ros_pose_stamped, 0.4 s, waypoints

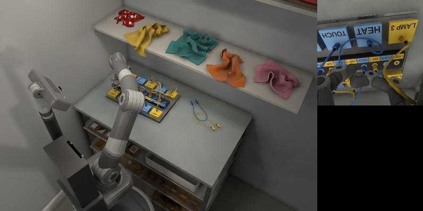R 535 407 109, 29 10 -95, -11 99 6, 0, tips 0 -42 171, 30 124 157, 0 -23 134, -30 123 158. Base. Camera -233 -691 1381, 46 48 -74, 73 -69 0
pose: {position: {x: 0.5352, y: 0.4071, z: 0.1091}, orientation: {x: -0.052, y: 0.987, z: 0.040, w: 0.147}}
gripper: {position: 0.0000}
thumb: {thumb_x: 0.0000, thumb_y: -0.0423, thumb_z: 0.1707}
index: {index_x: 0.0303, index_y: 0.1244, index_z: 0.1572}
middle: {middle_x: 0.0000, middle_y: -0.0235, middle_z: 0.1343}
ring: {ring_x: -0.0303, ring_y: 0.1232, ring_z: 0.1583}
base: {forward: 0.0000, left: 0.0000, turn_left: 0.000}

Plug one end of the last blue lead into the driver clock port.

pose: {position: {x: 0.5362, y: 0.4010, z: 0.1155}, orientation: {x: -0.055, y: 0.986, z: 0.024, w: 0.153}}
gripper: {position: 0.0002}
thumb: {thumb_x: 0.0000, thumb_y: -0.0421, thumb_z: 0.1708}
index: {index_x: 0.0303, index_y: 0.1273, index_z: 0.1543}
middle: {middle_x: 0.0000, middle_y: -0.0230, middle_z: 0.1348}
ring: {ring_x: -0.0303, ring_y: 0.1277, ring_z: 0.1537}
base: {forward: 0.0001, left: 0.0000, turn_left: 0.000}
